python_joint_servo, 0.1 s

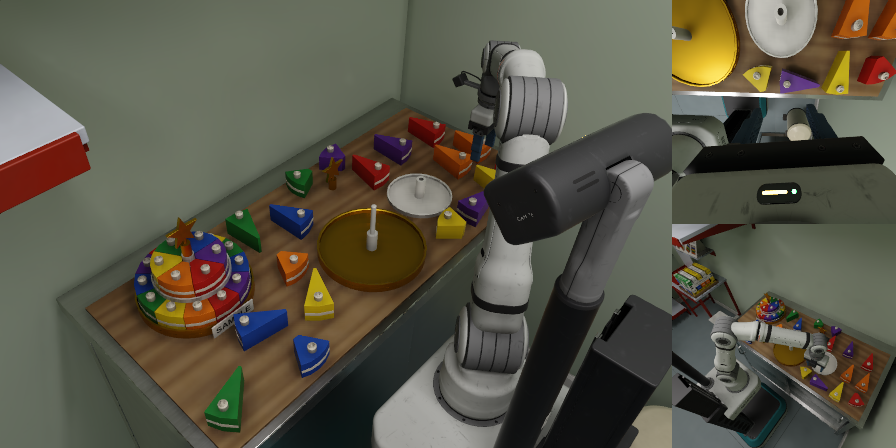R joints 54 15 96 0 69 -61, 354 -405 1134, 0 1 -100, 12 -99 -1, 63. Torso joints 511. Base. Camera -180 646 1941, 51 -53 -68, -72 -69 0
arm.servo_j([0.944, 0.270, 1.671, 0.001, 1.209, -1.066])
arm.gripper.move(0.063)
torso.move(0.511)
base.move(0.000, 0.000, 0.000)

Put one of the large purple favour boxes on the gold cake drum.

arm.servo_j([0.946, 0.317, 1.733, 0.001, 1.100, -1.078])
arm.gripper.move(0.035)
base.move(0.000, 0.000, -0.001)
